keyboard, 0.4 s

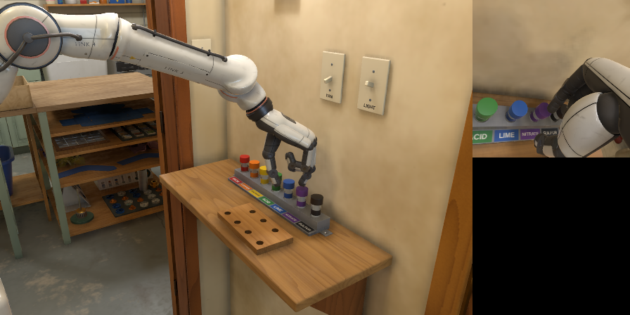R 130 416 896, 0 100 -1, 100 0 4, 25, tips 21 35 176, 21 99 178, 9 62 106, -14 57 94, -30 55 85. Camera 528, 0 37 93, 100 1 0

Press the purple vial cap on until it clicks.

> f19 s1
